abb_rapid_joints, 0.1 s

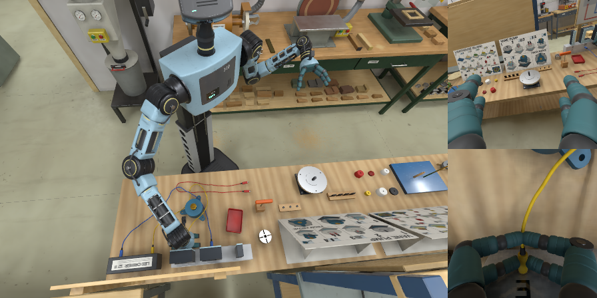R joints 7 50 -10 74 52 -79 -56, 409 -495 30, 0 0 -100, 65 76 0, 0, tips 19 -5 107, 19 5 107, -19 11 107, -19 -10 107. L joints -12 18 62 123 -82 97 -153, 360 401 361, 75 -59 -31, -66 -72 -22, 112, tips 19 66 131, 19 -66 131, -19 -66 131, -19 66 131. Torso joints 873. Base. Camera 589 -459 1051, -35 37 -86, 71 70 1
T_ROB_R: MoveAbsJ [7.0,49.9,-10.3,73.7,51.5,-79.0,-55.6], vmax, fine, tool0;
T_ROB_R: g_MoveTo 0.0;
T_ROB_R: Set_thumb [18.6,-4.6,107.3];
T_ROB_R: Set_index [18.6,5.5,107.2];
T_ROB_R: Set_middle [-18.6,11.4,107.4];
T_ROB_R: Set_ring [-18.6,-10.2,107.4];
T_ROB_L: MoveAbsJ [-12.4,18.3,62.4,123.1,-82.5,96.6,-152.8], vmax, fine, tool0;
T_ROB_L: g_MoveTo 111.7;
T_ROB_L: Set_thumb [18.6,66.1,131.0];
T_ROB_L: Set_index [18.6,-66.1,131.0];
T_ROB_L: Set_middle [-18.6,-66.1,131.0];
T_ROB_L: Set_ring [-18.6,66.1,131.0];
Set_torso [873.0];
Set_base [0.0,0.0,0.0];

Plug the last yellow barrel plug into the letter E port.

T_ROB_R: MoveAbsJ [8.6,49.6,-10.7,71.9,51.3,-79.0,-56.5], vmax, fine, tool0;
T_ROB_R: Set_thumb [18.6,5.1,99.2];
T_ROB_R: Set_index [18.6,-9.1,94.0];
T_ROB_R: Set_middle [-18.6,-4.0,95.1];
T_ROB_R: Set_ring [-18.6,4.8,95.0];
T_ROB_L: MoveAbsJ [-12.3,18.3,62.1,123.2,-82.7,96.4,-152.6], vmax, fine, tool0;
Set_base [0.2,-0.1,0.0];
